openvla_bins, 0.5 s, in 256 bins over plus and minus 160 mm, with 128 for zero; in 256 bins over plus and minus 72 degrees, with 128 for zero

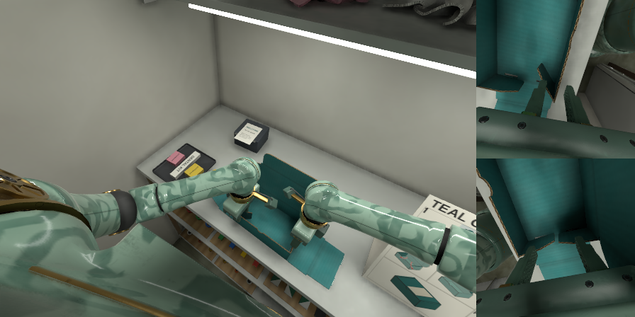R 187 227 632, -2 64 77, 63 -59 50, 63. L 10 174 669, 0 64 77, -62 60 -51, 30. Base. Camera 1550, 0 -65 -76

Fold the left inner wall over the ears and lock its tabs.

128 128 128 128 128 128 149 100 84 142 118 107 102 33 128 128 128
